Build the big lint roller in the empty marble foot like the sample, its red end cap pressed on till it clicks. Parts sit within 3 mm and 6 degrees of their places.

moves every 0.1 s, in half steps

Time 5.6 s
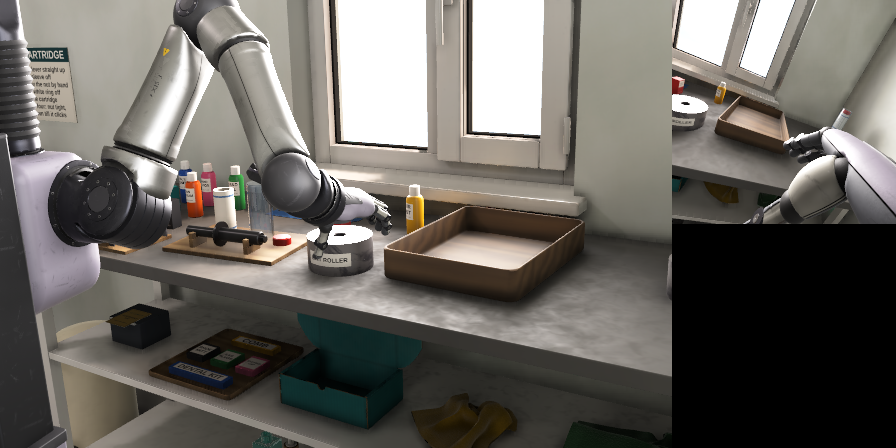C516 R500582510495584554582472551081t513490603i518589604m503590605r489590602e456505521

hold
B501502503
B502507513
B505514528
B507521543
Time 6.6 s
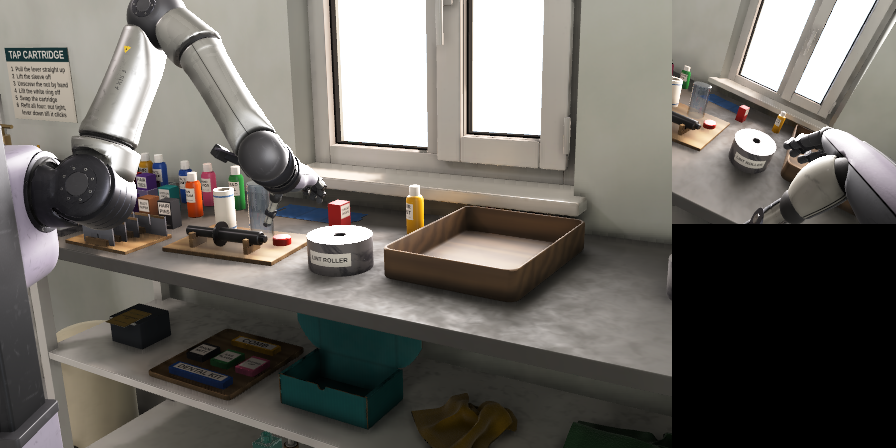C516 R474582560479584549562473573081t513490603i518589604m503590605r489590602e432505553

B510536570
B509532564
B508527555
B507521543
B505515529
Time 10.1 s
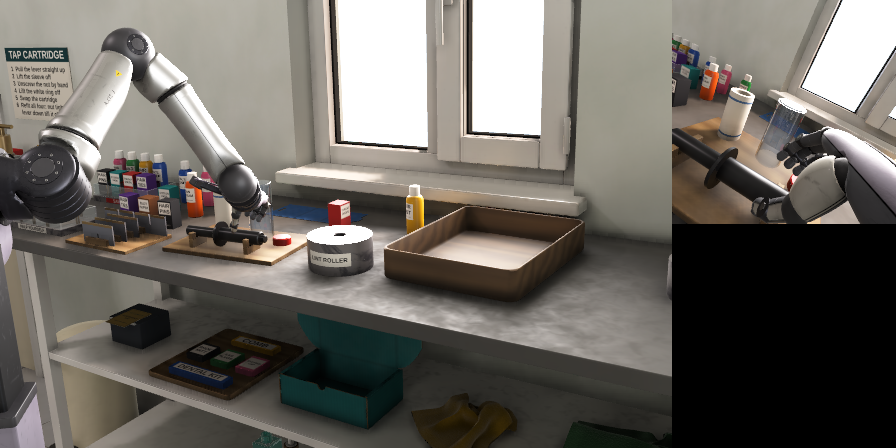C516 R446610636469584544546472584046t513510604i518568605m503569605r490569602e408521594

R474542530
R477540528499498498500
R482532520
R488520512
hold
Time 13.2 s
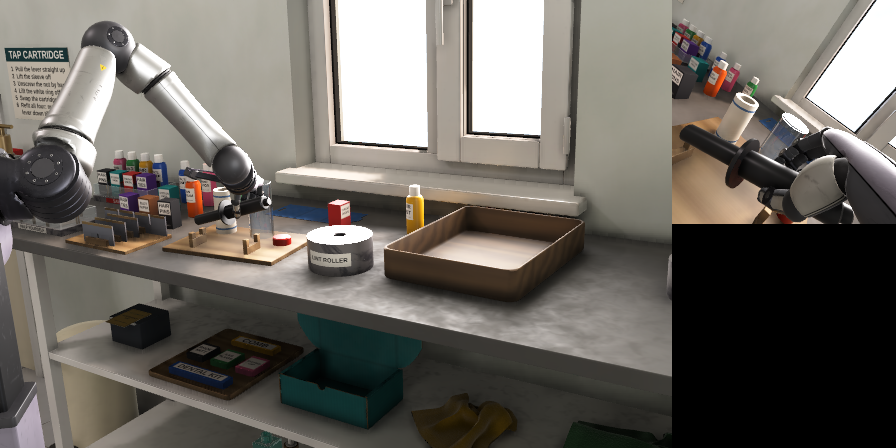C516 R447602638484591538534469589021t513521604i518555605m504553605r490548601e400517593

R534434479490488457500
R533436480490488457500
R534436479492488456500
R534434479492488456500
R533434478492488456500
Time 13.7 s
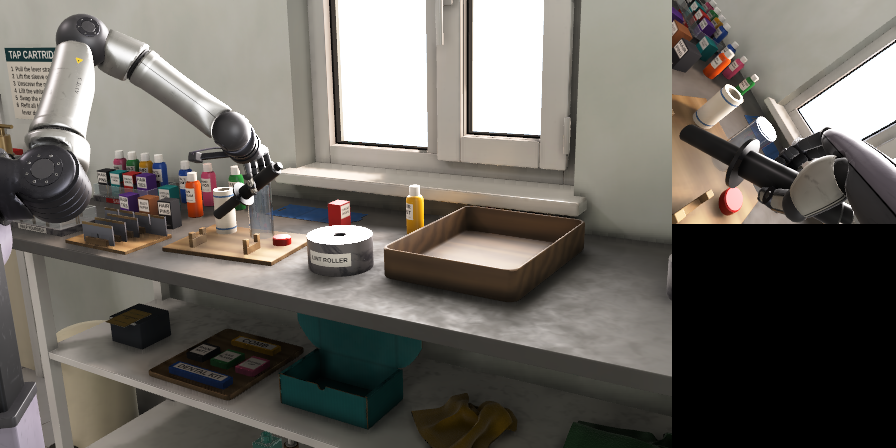C516 R456589634512594532515467593021t513521604i518556605m504553605r490549601e390514592

R534436479490488457500
R536442478490488457500
R539448476490488457500
R541454475490488457500
R544462473490488457500
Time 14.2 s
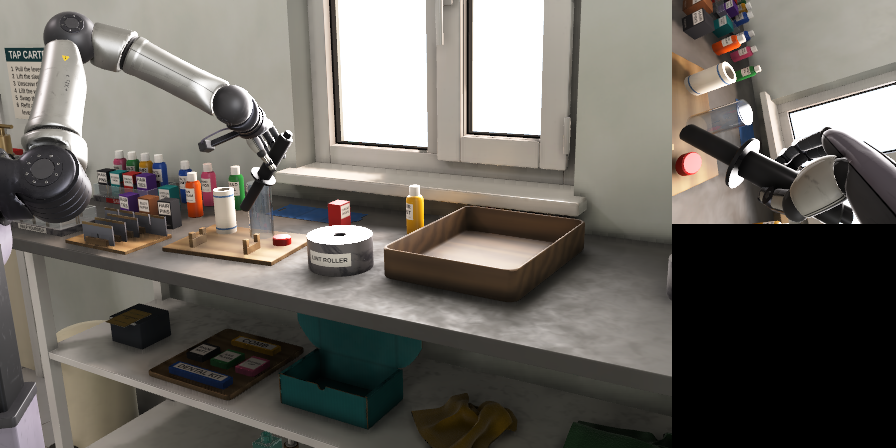C516 R466577629539588528496472596021t513521604i518556605m504553605r490549601e386513590

R548472471491488454500
R553482468491488454500
R556488466492488456500
R560494464490488457500
R562498463490488457500
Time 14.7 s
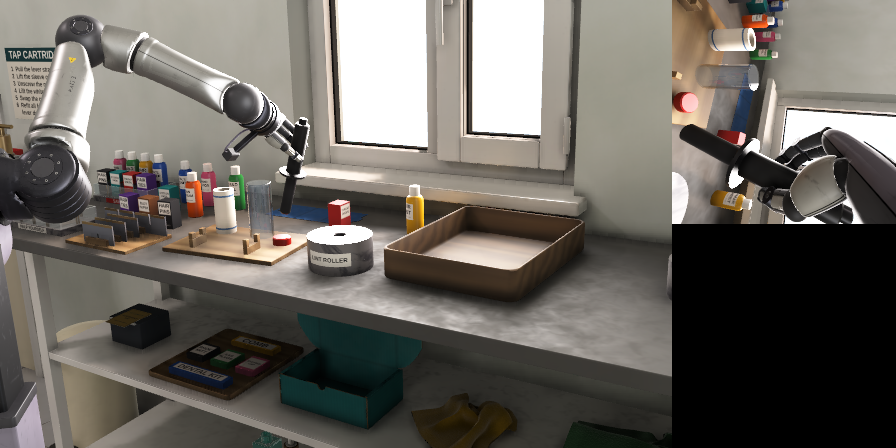C516 R478573623561574527480481596021t513521604i518556605m504553605r490549601e390514592

R563502462490488457500
R562502463492490456500
R561502465491490459500
R554504470491490461500e546526514
R539512476494492471500e538526512
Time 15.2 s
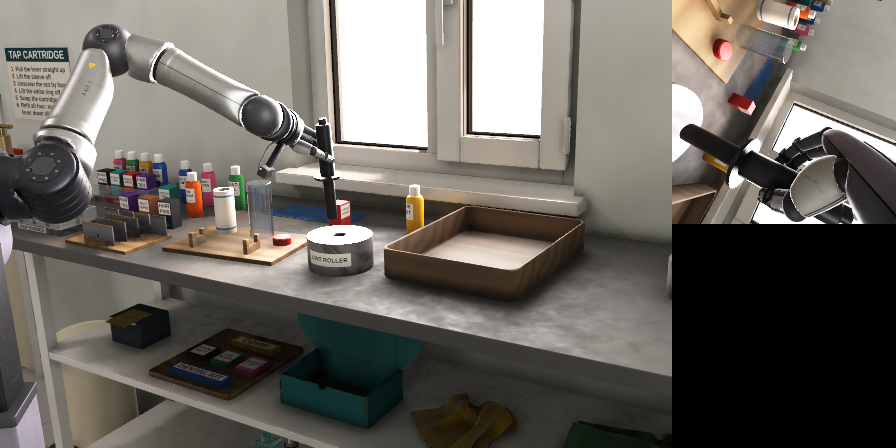C516 R493574615580552529468498595021t513521604i518556605m504553605r490549601e400519594

R521520485496496481500
R509518492
hold
hold
hold
Rt502527490m500490496r500499500
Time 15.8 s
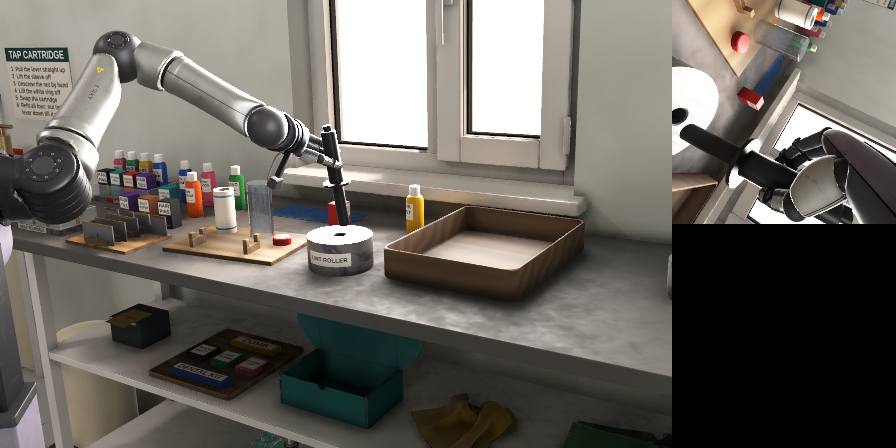C516 R495577613583548529467500594021t513521604i518556605m504553605r490549601e404522596

hold
R496498500
hold
hold
hold
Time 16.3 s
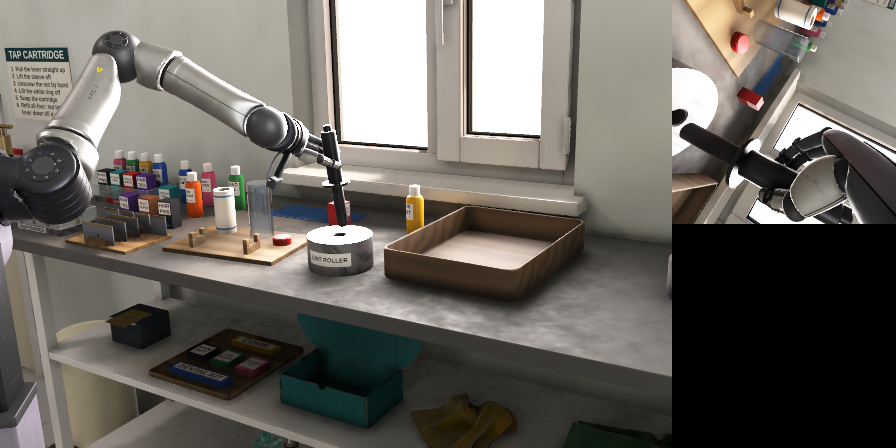C516 R495577613583548529467500594021t513521604i518556605m504553605r490549602e404522596

hold
R499500503498500504500
R502502503496500509500
R503504505496500512500
R505504504496500512500
R506504506496500512500
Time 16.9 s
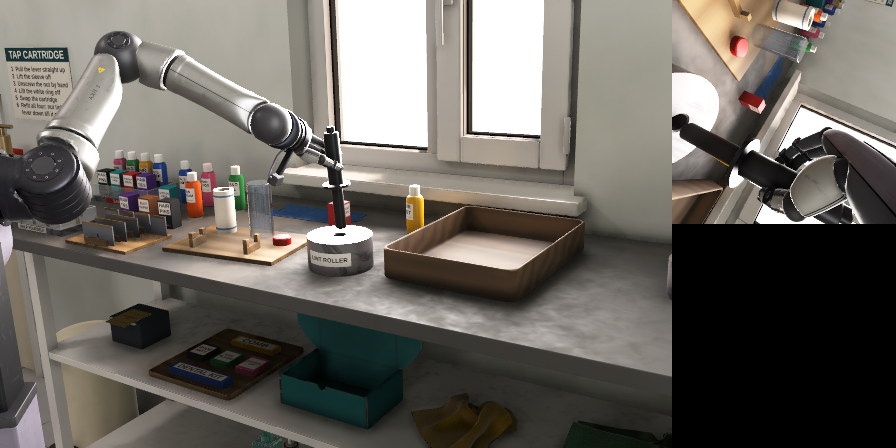C516 R496578614580554528467501594021t513521604i518556605m504553605r490549602e405522596

R504506507496500512500
R502512503
R499518503498500504500
R498524501
R497530499
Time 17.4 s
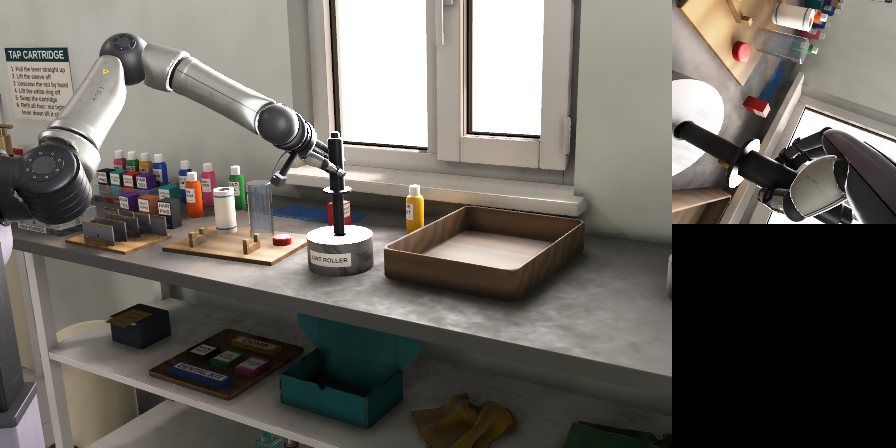C516 R497581615577559526467501594021t513521604i518556605m504553605r490549602e407523596

R499538498
R499544498
R497540499
R497530499
R497516499
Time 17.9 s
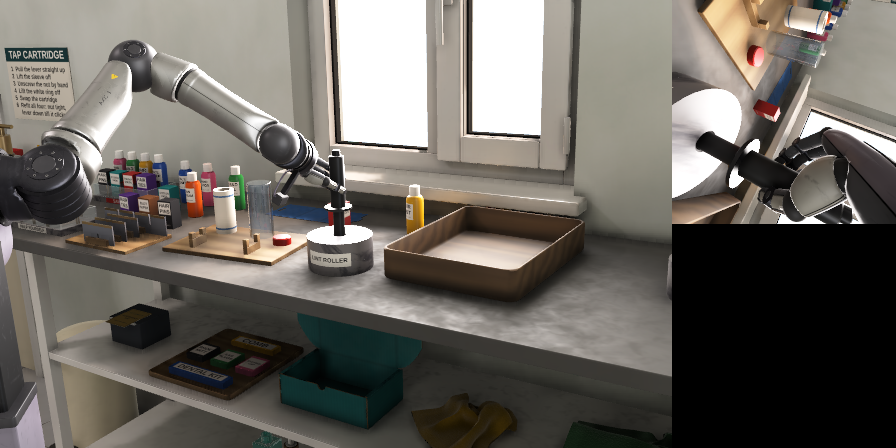C516 R497590615577559526467501594021t513521604i518556605m504553605r490549602e410526597

R497506499
hold
hold
Rt500514496i500491497m500495498r500499500
Rt501500500i500499500m500499500r500500501
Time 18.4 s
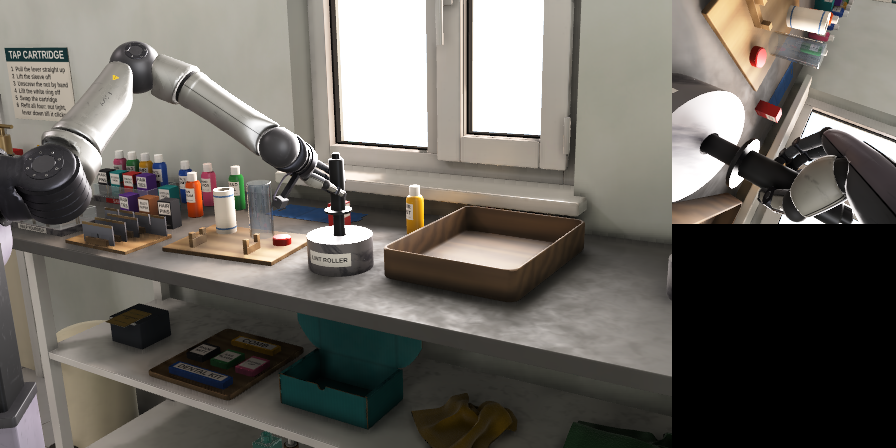C516 R497591615577559526467501594022t513520604i518556605m503553605r490549602e410527597

Rt500499500i500502500m500502500r500502500
Rt500498500i500503500m500503500r500503500
Rt500498500i500504500m500504500r500505499
Rt500493500i500508500m500510500r500509500
Rt500486500i500515500m500516500r500520500
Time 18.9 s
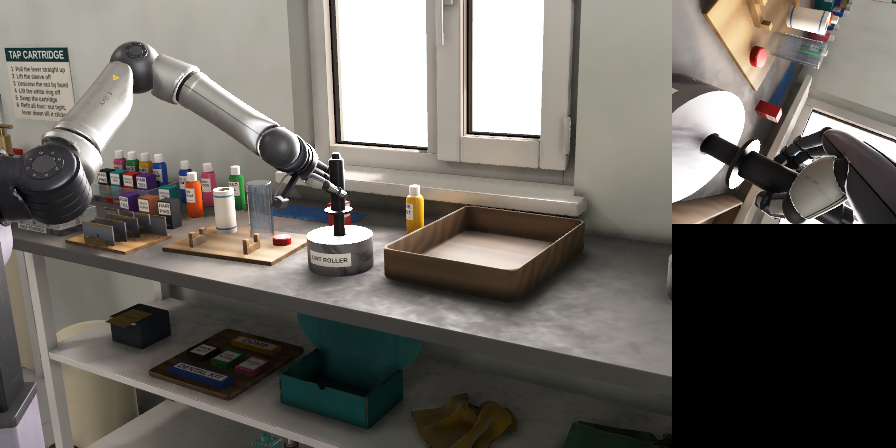C516 R497591615577559526467501594034t513515604i518562605m503560606r490556602e410527597

Rt500485500i500516500m500519500r500519501
Rt500489500
Rr500510500
hold
hold
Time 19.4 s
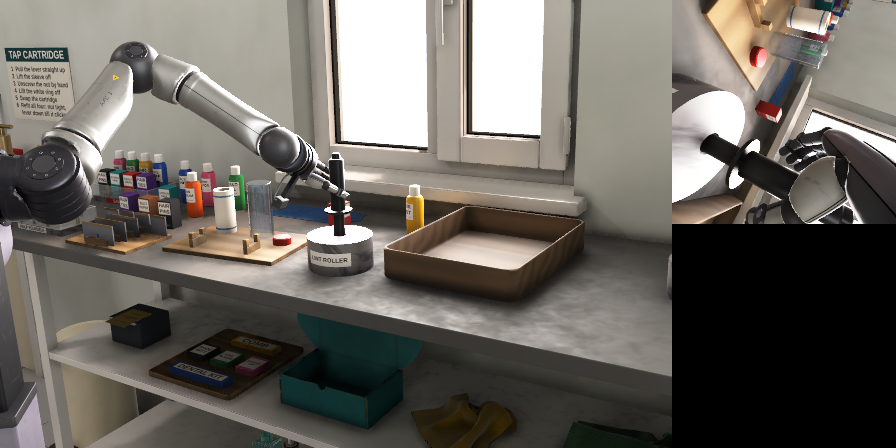C516 R497591615577559526467501594062t513502605i518576605m503577606r489576603e410527597

R489492497
R473480490
R452470494498496501500
R430466507498490504500
R415472533495484508500
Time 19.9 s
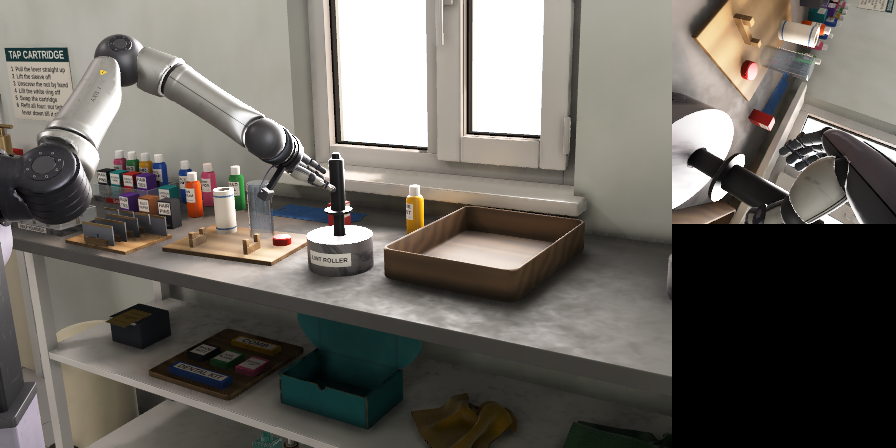C516 R488586615575560528463502593063t513501605i518576605m503577606r489577603e404523597

R410486559492478510500
R408496576488474512500
R408502584489472513500
R407502586489470513500
R406502587489470513500
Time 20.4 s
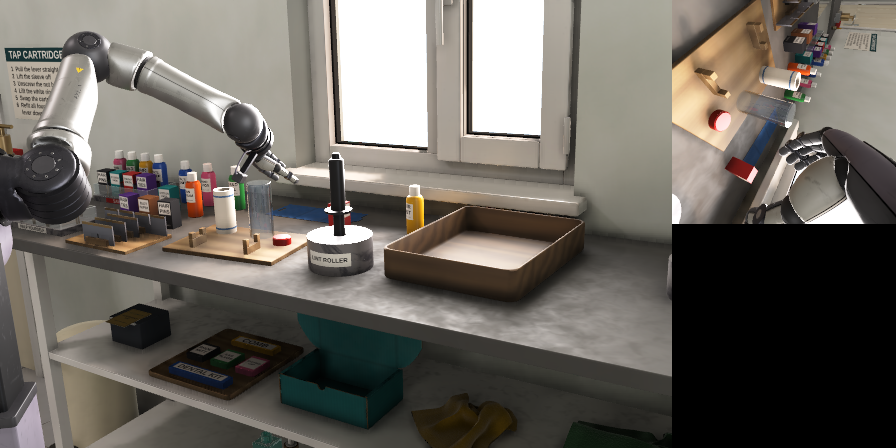C516 R468586633563568537446504584063t513501605i518576605m503577606r489577603e389521598

R407500586489470513500
R407498586490470515500
R407498586490470515500
R408498588489470513500
R407504586489468513500
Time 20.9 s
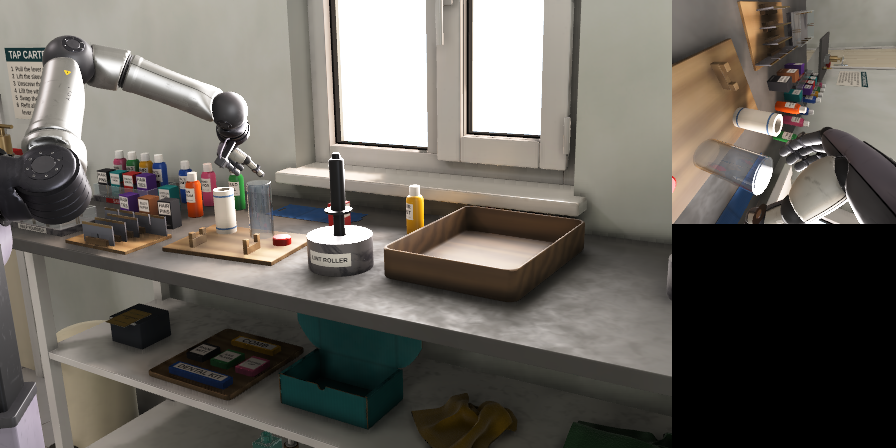C516 R448587652546577543428504569063t513501605i518576605m503577606r489577603e381523599

R409512585489468513500
R417526579490468515500
R428542570489470513500
R445550552491474512500
R464548533494480509500
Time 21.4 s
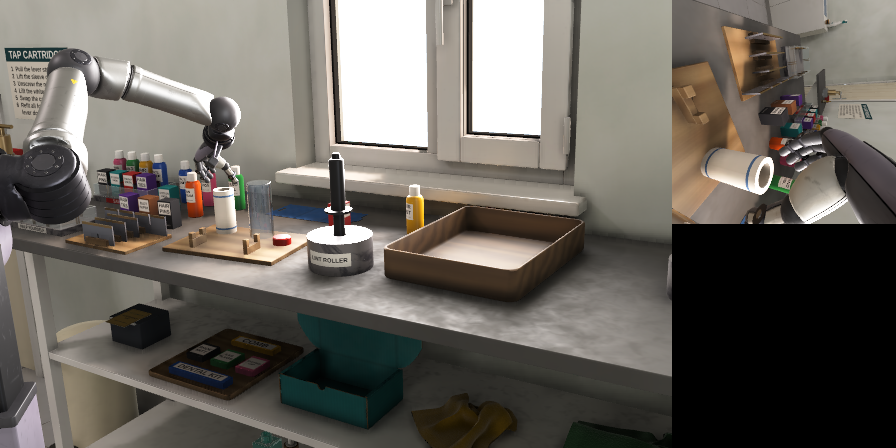C516 R431595668528585545414501551063t513501605i518576605m503577606r489577603e380529604

R480534517497486507500
hold
R496504500
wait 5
R500498496
hold
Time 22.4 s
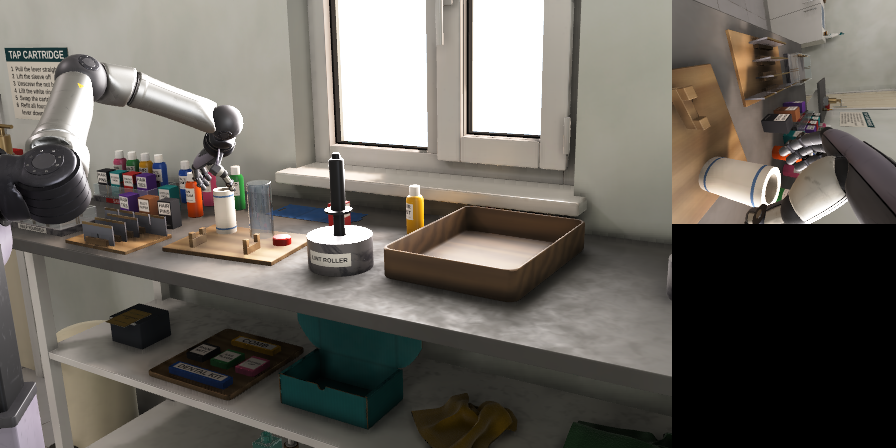C516 R430598669524586545412500547063t513501605i518576605m503577606r489577603e383531605

hold
hold
hold
R500510507
R502524515
R504538521
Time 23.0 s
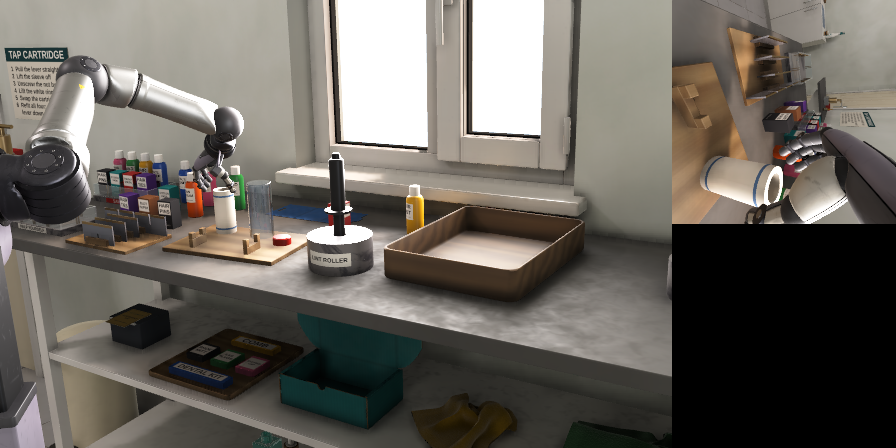C516 R430600670524586545412500547063t513501605i518576605m503577606r489577603e383533606

R506542525500502500500
R505538520
R505528516
R502516508
hold
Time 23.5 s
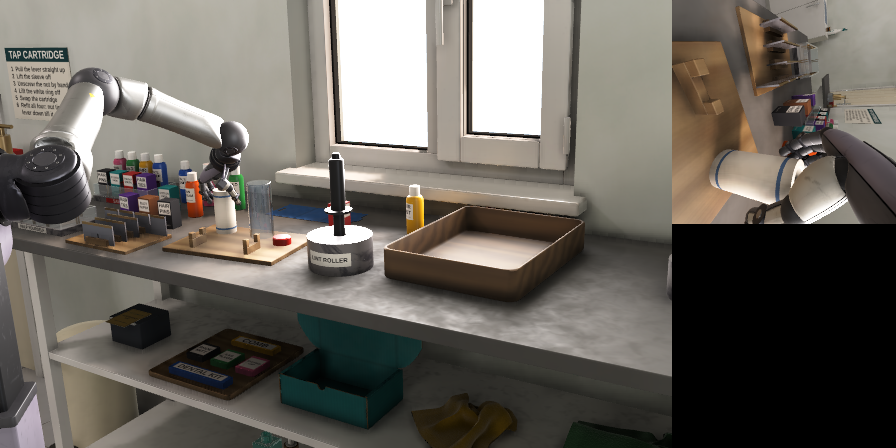C516 R431608674524586545412500548063t513501605i518576605m503577606r489577603e387538609

hold
R499498498
hold
Rt500504500i500495500m500496500r500497500
Rt500505500m500495500r500496500
Rt500505500i500495500
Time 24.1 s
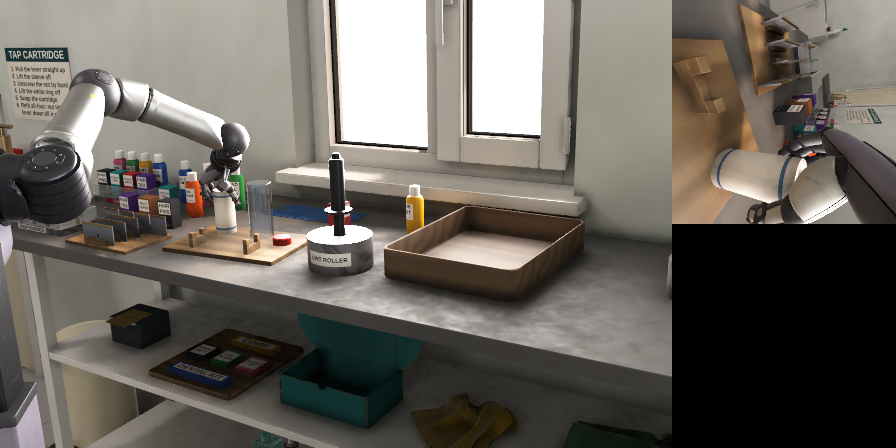C516 R432608675525586545412500548055t513505605i518572605m503573606r490574603e387538609

Rt500505500i500495500m500495500r500496500
Rt500504500i500495500m500495500r500496500
Rt500504500i500495500m500495500r500495500
Rt500504500i500495500m500495500r500495500
Rt500504500i500495500m500495500r500495500
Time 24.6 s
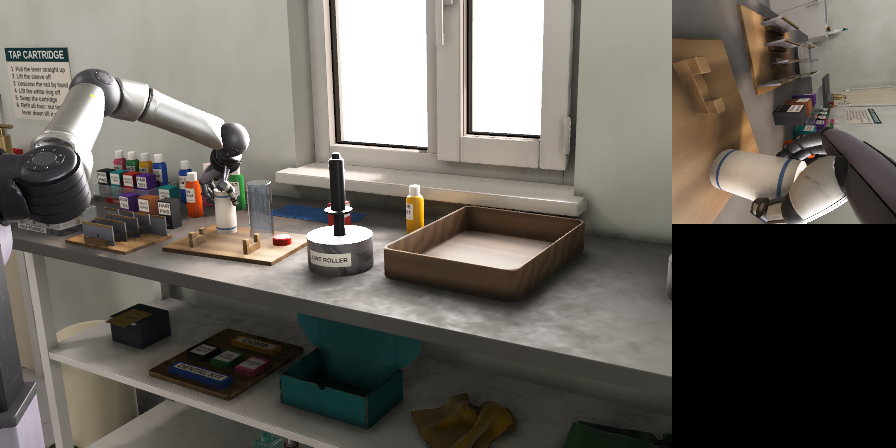C516 R432608675525586545412500548044t513510605i518566605m503566606r490568603e387538609

Rt500504500i499500500m500494500r500495500
Rt500499500i500501500m500494500r500495500
Rt500503500i500498500m500499500r500493500
Rt500510499i500494499m500498499
Rt501518497i500490498m500497498
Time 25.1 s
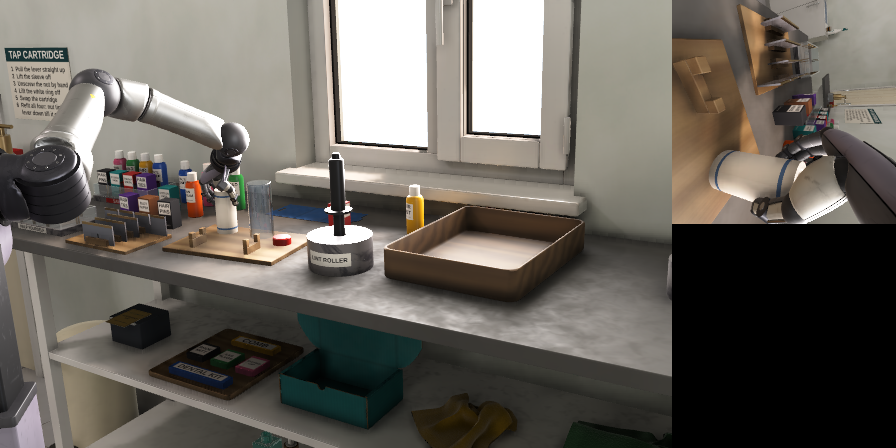C516 R432608675525586545412500548041t513511605i518565605m503564606r490560603e387538609

Rt501519497i500490498m500495498
R497494499i499489499m500493498r500498500
R497478499
R499454498
R500430496499502498500i500489498r500497499
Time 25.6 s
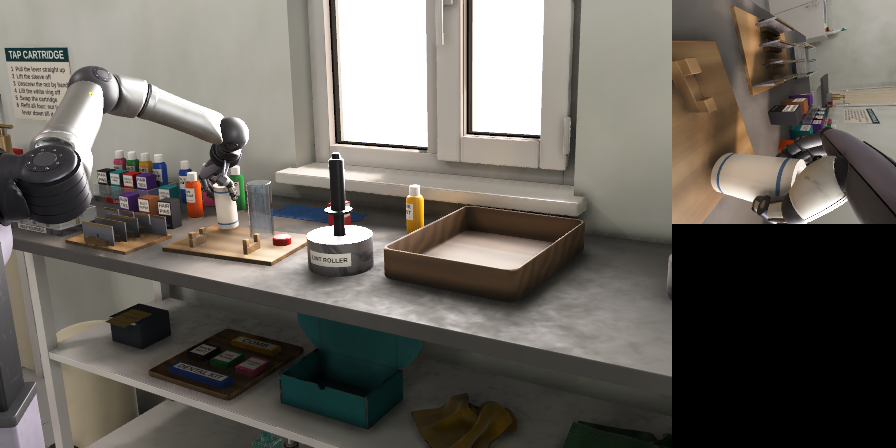C516 R432604675525586545412500548040t513512604i517564606m503564605r489558603e386537608

R500412496499506498500
R501392495500512500500
R503378493500516500500e476456475
R504370491500518500500e475456473
R504366491500518500500t500518497i499491498r500499500
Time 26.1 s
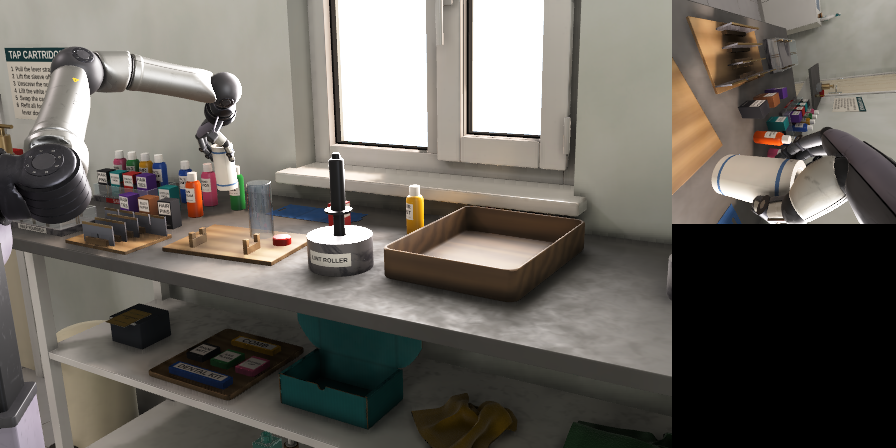C516 R433580674529586542418500557039t513512605i518563605m503563605r489558602e382528603

R505366490500520500500
R511368487500520500500
R520374476502522499500
R534384463502522499500
R554402446502524499500
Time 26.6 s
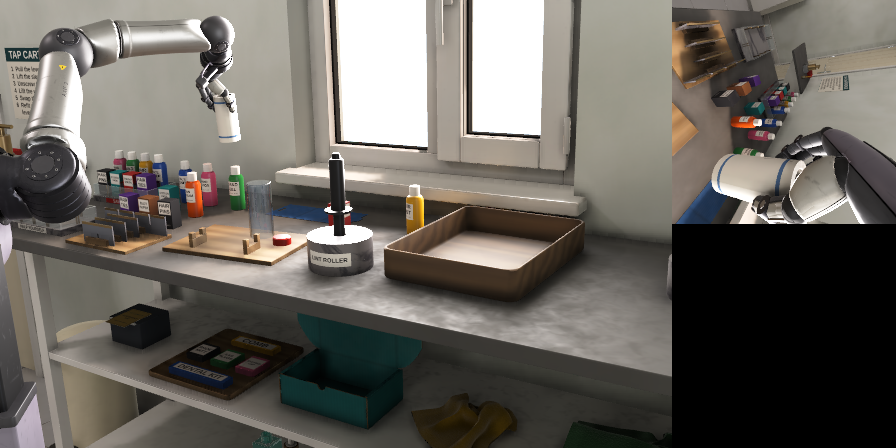C516 R438553669536586537428500569039t513512605i518563605m503563605r489558602e380519597

R569424433500524500500
R582452420500522500500t499518497m501494499
R588474414500520500500
R592488409500520500500
R592494409500520500500
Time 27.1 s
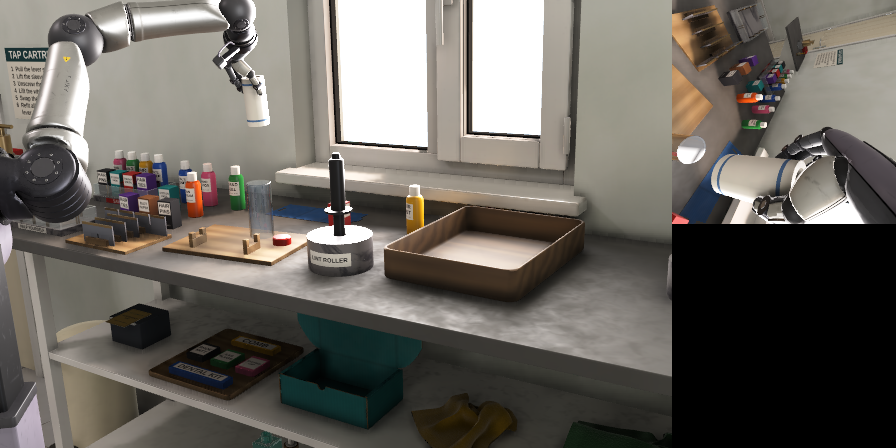C516 R457544651541586531440500580039t513512604i518563605m503564605r489558603e387514592

R592498409500520500500
R592498409500518500500
R592498409500518500500
R592498409499518498500
R592498409499520498500
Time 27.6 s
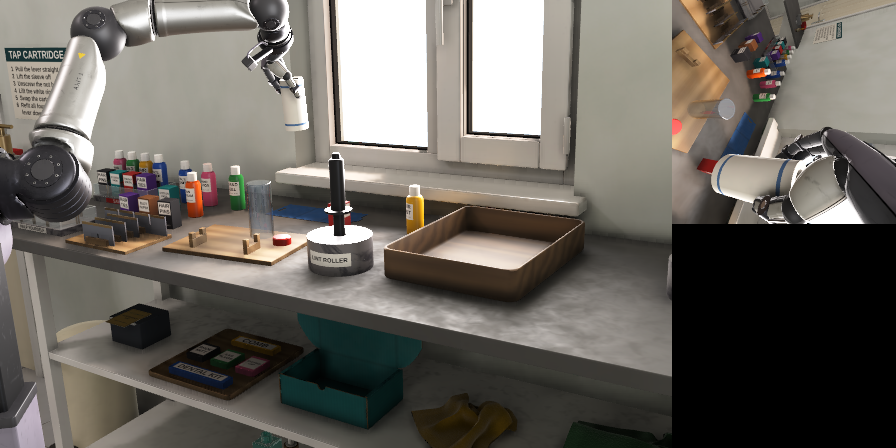C516 R478544632545586525452500587039t513512604i518563605m503564605r489558603e398511587

R592498412499520498500
R586500418500518500500
R577502426500516500500
R556510445
R536516462499508498500
